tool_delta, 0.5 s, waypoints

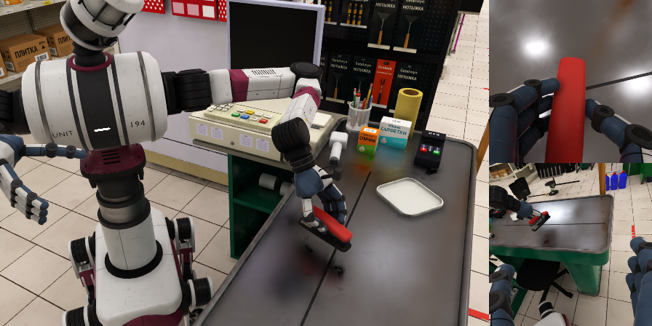R -343 429 602, 90 43 -7, -17 18 -97, 126, tips 0 -75 145, 23 74 147, 0 74 147, -23 74 147. L 203 656 740, 40 82 -40, -70 0 -71, 30, tips 0 22 143, 23 -20 146, 0 -25 147, -23 -18 145. Camera 742, 0 55 84, 100 0 0

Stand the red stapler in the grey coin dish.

R500500500 L540394475510500487485t500484494i500509497m500514496r500505498
